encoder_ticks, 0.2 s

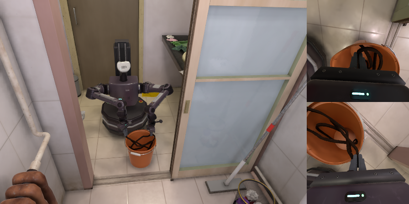R joints 116 11 -108 81 -72 20 -64, 558 2 357, 17 11 -98, 70 -71 4, 4. L joints 119 39 -124 95 -76 22 55, 506 234 289, -4 2 -100, 100 5 -4, 4. Torso joints 31. Camera 1818 22 1556, -82 13 -56, 13 99 4
3367,2178,818,2965,1233,2275,1321,4,3397,2486,642,3126,1184,2294,2669,4,31

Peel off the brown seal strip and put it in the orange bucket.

3379,2112,770,2914,1228,2342,1384,0,3398,2467,637,3124,1181,2312,2715,0,30
